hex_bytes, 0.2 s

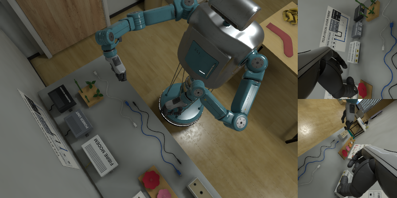R -106 951 509, -14 98 -10, 61 0 -79, 16, tips 17 25 106, 17 69 108, 6 44 74. L 178 1030 325, 2 91 -42, 100 1 7, 16, tips 17 -25 106, 17 -69 107, 6 -44 74. Base. Camera 2182, 5 93 38, 100 -6 0

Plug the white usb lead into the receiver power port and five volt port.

800800800800800800D47800800800800800800800800800800800800800800800D4E8008008008008008008008008009FA5D9802
